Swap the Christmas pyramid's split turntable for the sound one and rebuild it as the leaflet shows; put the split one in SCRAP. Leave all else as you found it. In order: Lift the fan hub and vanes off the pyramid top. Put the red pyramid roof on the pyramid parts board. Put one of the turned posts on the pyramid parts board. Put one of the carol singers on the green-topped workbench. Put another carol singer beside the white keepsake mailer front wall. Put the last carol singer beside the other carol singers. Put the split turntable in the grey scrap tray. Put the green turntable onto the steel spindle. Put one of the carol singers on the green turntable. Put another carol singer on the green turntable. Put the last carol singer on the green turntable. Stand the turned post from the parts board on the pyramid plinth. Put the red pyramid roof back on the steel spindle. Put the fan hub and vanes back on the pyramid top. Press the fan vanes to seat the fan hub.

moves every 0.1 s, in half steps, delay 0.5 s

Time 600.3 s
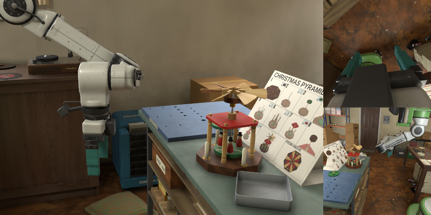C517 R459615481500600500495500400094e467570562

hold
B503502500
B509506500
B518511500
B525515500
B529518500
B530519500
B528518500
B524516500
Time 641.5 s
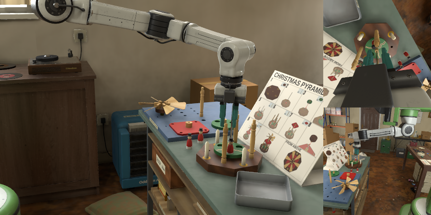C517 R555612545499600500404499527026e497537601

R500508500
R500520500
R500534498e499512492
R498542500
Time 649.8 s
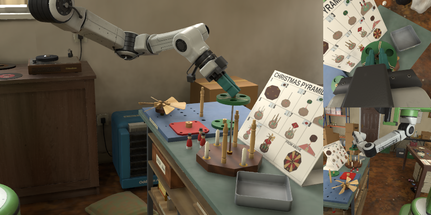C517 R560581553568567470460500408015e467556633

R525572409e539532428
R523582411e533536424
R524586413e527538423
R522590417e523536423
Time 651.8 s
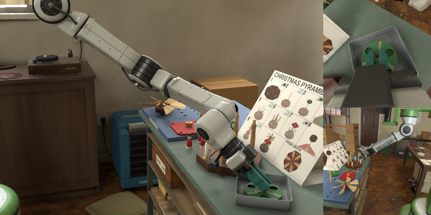C517 R575640499568567471461500408015e486574577

hold
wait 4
R500490500
R500474502
R499444508
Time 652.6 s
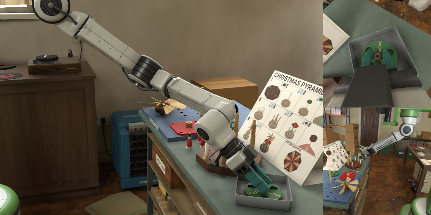C517 R575640499568567471461500408032e486574577

R498412518
R498392536e508468563
R498390557500502500500e506462576
R495398575e496464585
R495408591e487468590
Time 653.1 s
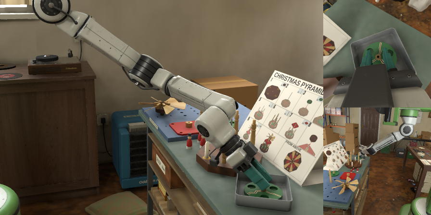C517 R575634499568567471461500408032e486573580

R494422605500502500500e477472593
R493438615e467474594
R492450621500502500500e459476593
R492460625500502500500
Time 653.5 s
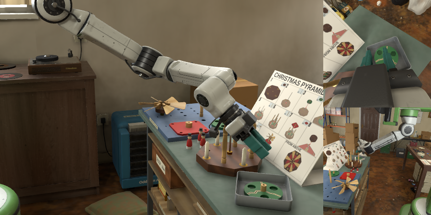C517 R574612510568567470460500408032e486566595

R493472629500504502500
R493480631e441484576
R493488631500502500500e438486568
R493496631e437492558
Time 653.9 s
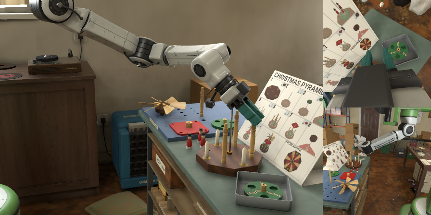C517 R573598534568567470459500409032e480560615

R493504631500502500500e439496550
R493512629e440504540
R493518629500502500500e443512530
R493526627e450516521
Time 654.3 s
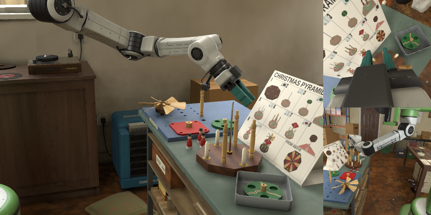C517 R571593561567567469457500410032e468557631

R492534625500502500500e457522512
R492544621e464528502
R492556617500502500500e475532492
R493568609500502500500e486534485
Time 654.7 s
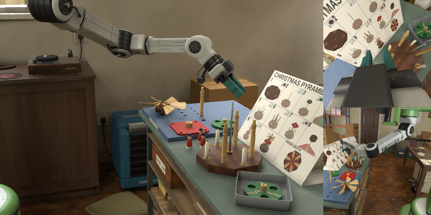C517 R570595589567567468456500410032e455558640

R493580593500502500500e500536476
R495592573e509536469
R497586549e515532468
R498566522e514524475
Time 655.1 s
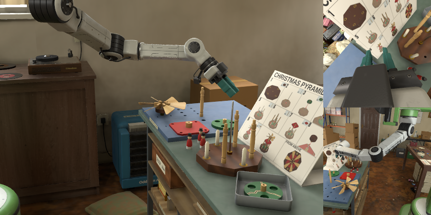C517 R568605615566567467455500411032e448564641

R501538506e508512483
R500516502
hold
hold
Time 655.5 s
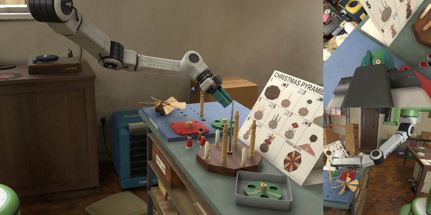C517 R567623631566567465454499411032e449571635

hold
hold
R498514496500502500500
R497530492
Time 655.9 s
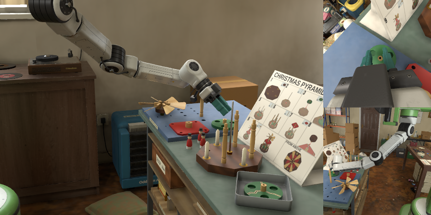C517 R567628632566567466454500411032e450573633

R497540494
R500536500500500498477
R500524500
hold
hold
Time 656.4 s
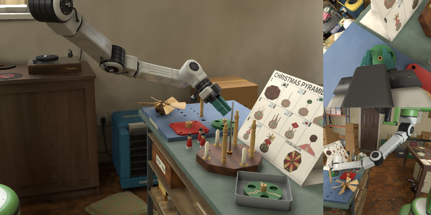C517 R567630632565567465453500412032e451574632

hold
hold
hold
hold
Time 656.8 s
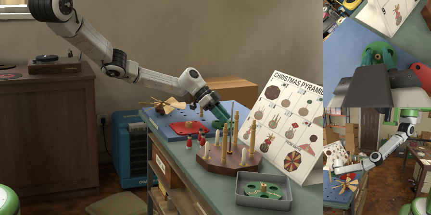C517 R567636631566567465453500412032e452576629

R500496500500500500494
R500484500
R498466496
R497438488e479478534
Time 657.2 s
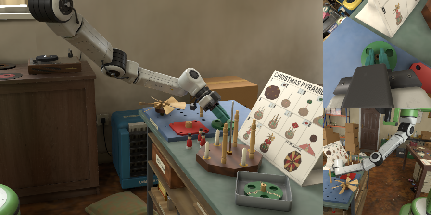C517 R567636631566567465453500412015e452576629

R498412476
R496400458
R494400440500500500500
R493406426
R494412416498498500500e495456531
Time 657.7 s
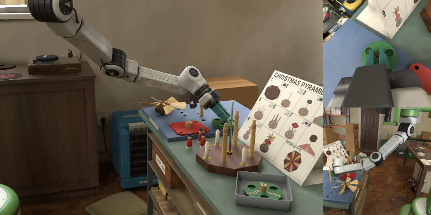C517 R567631631566567465454500411015e449574632

R493422408
R490428402500498500500
R492436396500498500500
R492442394500498500500e533464505
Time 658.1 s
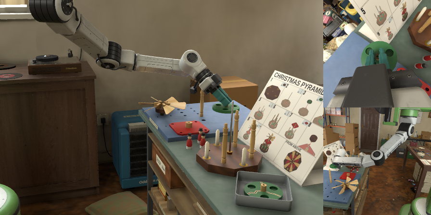C517 R566611621566567466454501411015e444567640

R491448392498498500500
R489452389498496500500
R489460387
R491468386500498500500e560482472
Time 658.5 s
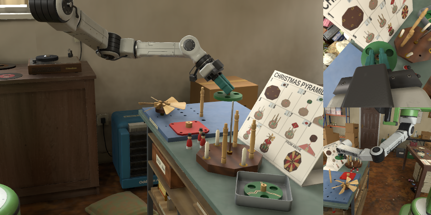C517 R564595601567567467456501410015e447558644

R491480390500498500500
R490490400500496500500
R493504430
R496514462
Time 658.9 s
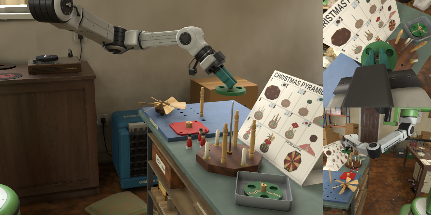C517 R562584578568567468458500409015e456554642

R499512486
hold
R498500500
hold
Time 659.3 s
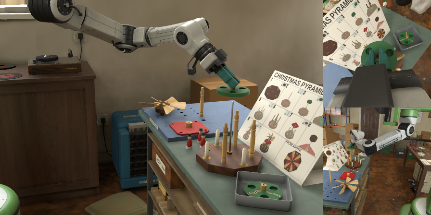C517 R560581556568567470460500409015e466553635

hold
hold
R500508500
R500518500
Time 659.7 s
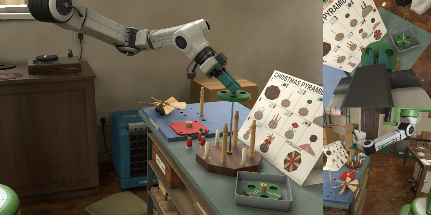C517 R560583553568567470460500408015e467555634

R500524502
R500522502
R500512500
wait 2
R498514500e498502500
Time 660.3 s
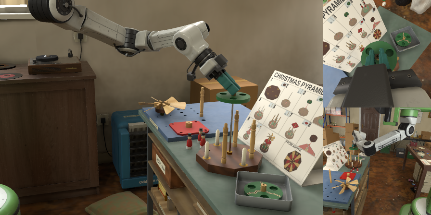C517 R560586553568567470460500408015e466557633

R498534500e494512497
R500560500e487528491
R500578500e485538487
R498590500e482544484
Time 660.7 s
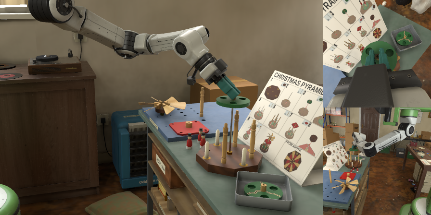C517 R560588554568567470460500408015e466558633

R498592500e482542482
R500592500
R500590500
R498580500
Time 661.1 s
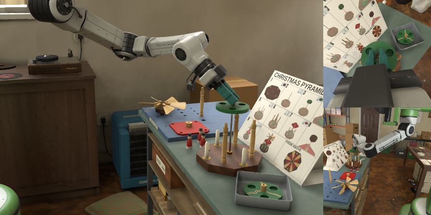C517 R560597554568567470460500408015e463563632

R498566500
R498546502
R498530500
R500514500
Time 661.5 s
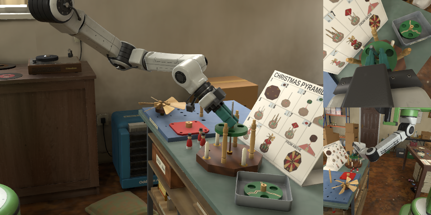C517 R560617553568567470460500408015e459572627

hold
hold
R500502500500500502517
hold
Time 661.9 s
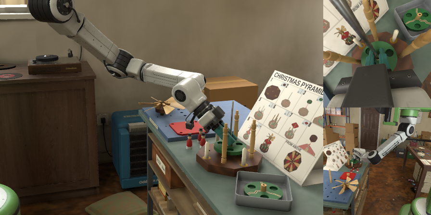C517 R560630554568567470460500408015e458576625

hold
hold
hold
hold
R500490502
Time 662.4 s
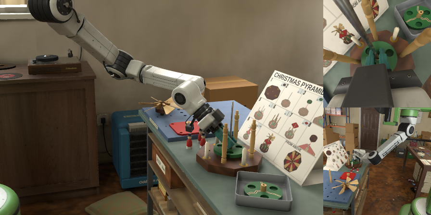C517 R560631553568567470460500408015e458576624

R500476502e503488510
R500452500e506480516
R500422498e510472519
R500398500e515460525
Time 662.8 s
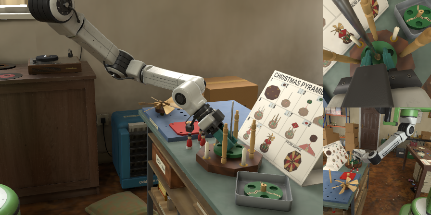C517 R560631553568567470460500408032e458576624

R500384500e519452526
R500380498e522446524
R500380500e526442522
R495394507505506506500e526434524
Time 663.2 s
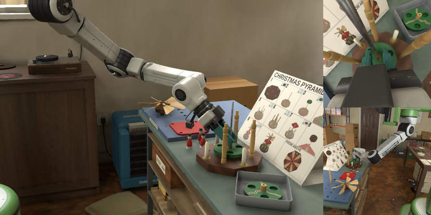C517 R560624554568567470460499408032e459572627

R484420518508514515500e521428526
R471462535515526527494
R459510552524538538500
R450550565531546545500
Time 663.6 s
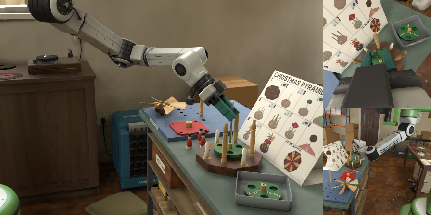C517 R560599554568567470460500408032e464561632

R447578572537550545500
R447596572540550540500
R451604569540546536500e524488483
R458600564537540528500e526496479
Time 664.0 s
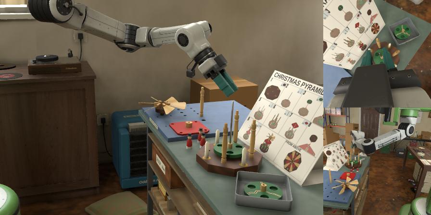C517 R555586559554578468448501415032e467546638

R467594554532532521500e522502480
R476580539525522514500
R486556521515512509500
R495530511506506503500
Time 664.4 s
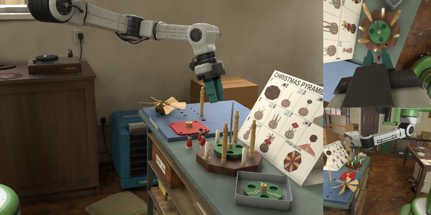C517 R544603573517596480421501439026e471542636

R498512502
hold
hold
hold
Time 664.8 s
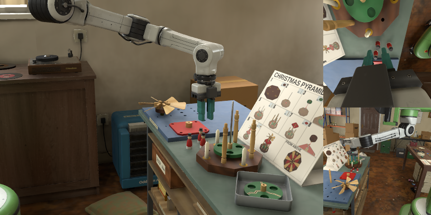C517 R538622584501600498410500456026e474543633

R500508500
R500518500
R500532498
R500542498
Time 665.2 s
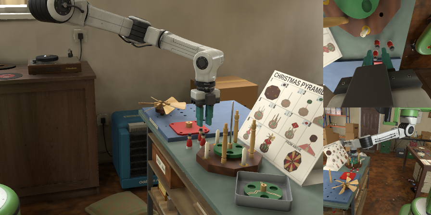C517 R538624584500600500409500458026e474544632

R500538500
R500524502500500500474
R500512500
hold
hold
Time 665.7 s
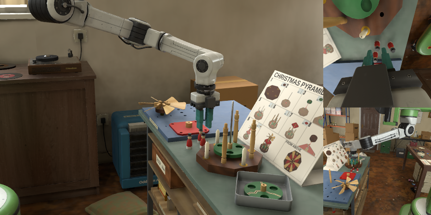C517 R538629584500600500409500458026e474548631

hold
hold
hold
hold
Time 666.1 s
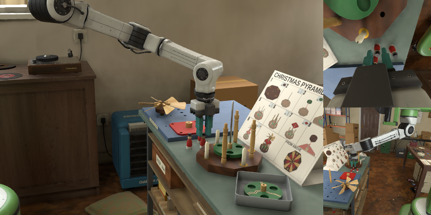C517 R538634584500600500409500458026e474550630

R500498500
R500488498
R497470492500502500500
R490446477500508500500e509466507
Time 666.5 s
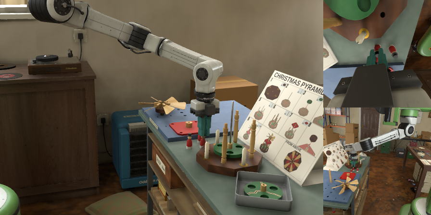C517 R538634584500600500409500458010e474550630

R484430457500514500500e513456507
R482420437500524500500
R485418425500530502500
R498422416500536502500
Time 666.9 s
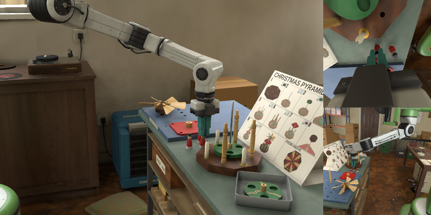C517 R538632584500600500409500458010e474549630

R513430412500542500500e552460453
R535442410500546500500e558464436
R554458416500548500500e559476422
R572490431500544500500e552492416
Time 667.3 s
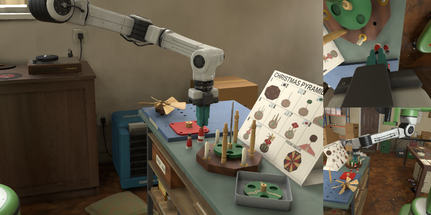C517 R534615572500600500404500473010e478540630

R577522446500538500500e544508415
R565554467500528498500e529526431
R547570483500518498500
R526564495
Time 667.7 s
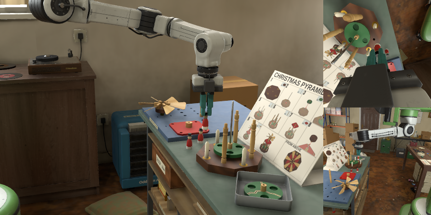C517 R539604555500600500400500502010e490532617

R510544499500502498500
R502522502
hold
hold
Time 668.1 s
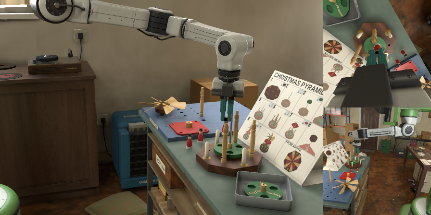C517 R553610545499600500404499526010e497537601

hold
R498510502498500500500
R498520502
R500524500498500498500
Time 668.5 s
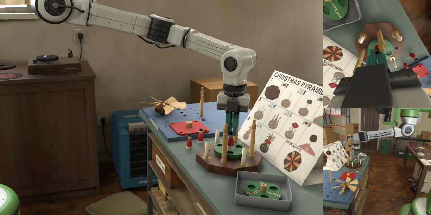C517 R556618545500600500404500529010e497540599

R500522498
R498514500
hold
hold
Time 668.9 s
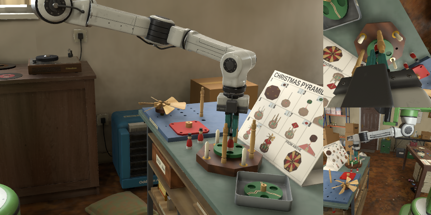C517 R556620545500600499404500529010e496542599

hold
hold
R500500500500500500516
hold
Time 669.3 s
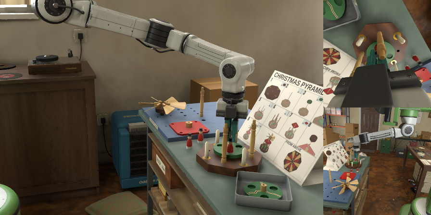C517 R555623545501600499404501529010e496544599

hold
hold
hold
R500498500
R500488500
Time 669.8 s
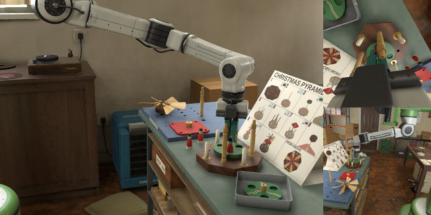C517 R556623545501600499404501529014e496544599

R498472500
R486448503500492500500e500468522
R467420509500482500500e494456543
R444412526500466502500e481450568
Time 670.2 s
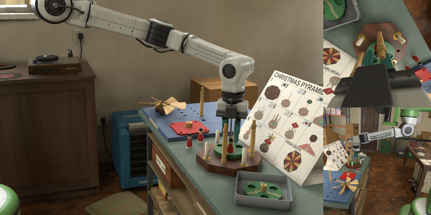C517 R556623545501600499404501529026e496544599

R420426546500448502500
R406456568500432502500
R408484585500422502500
R423516598500422502500e425510592
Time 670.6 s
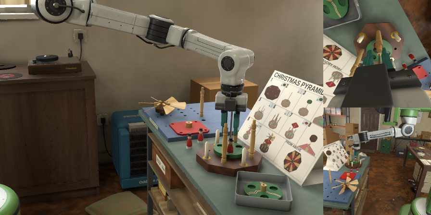C517 R552613546501600499403501523026e495538604

R440544604500426502500
R459568596500436504500
R476584581500452504500
R489580555500470502500
